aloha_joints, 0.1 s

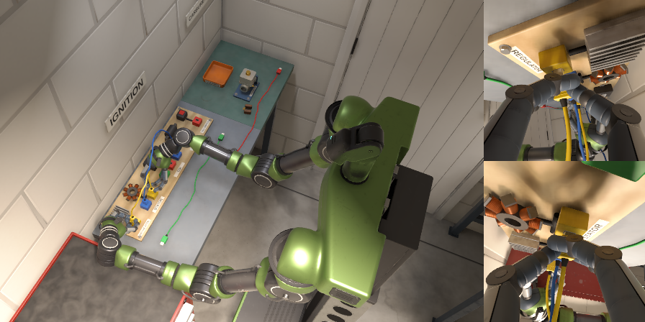R joints 2 26 68 58 -58 156, 688 -68 63, -1 68 -73, -93 -28 -24, 0, tips 0 -12 144, 12 -9 139, -12 15 146. L joints 5 30 63 62 -63 152, 692 90 66, -6 -69 -72, 92 -33 23, 0, tips 0 11 144, 12 7 140, -12 -16 145. Torso joints 638. Base. Camera 105 655 1631, 17 -52 -84, -92 -39 6
[0.084, 0.517, 1.101, 1.075, -1.095, 2.653, 0.00, 0.000, 0.011, 0.144, 0.012, 0.007, 0.140, -0.012, -0.016, 0.145, 0.035, 0.461, 1.187, 1.014, -1.013, 2.730, 0.00, 0.000, -0.012, 0.144, 0.012, -0.009, 0.139, -0.012, 0.015, 0.146, 0.638, 0.000, 0.000, 0.000]

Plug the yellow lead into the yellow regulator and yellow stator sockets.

[0.088, 0.513, 1.120, 1.069, -1.106, 2.666, 0.00, 0.000, -0.016, 0.130, 0.012, 0.020, 0.131, -0.012, 0.022, 0.121, 0.033, 0.461, 1.183, 1.010, -1.010, 2.729, 0.00, 0.000, 0.017, 0.126, 0.012, -0.020, 0.132, -0.012, -0.021, 0.125, 0.637, 0.000, 0.000, 0.000]
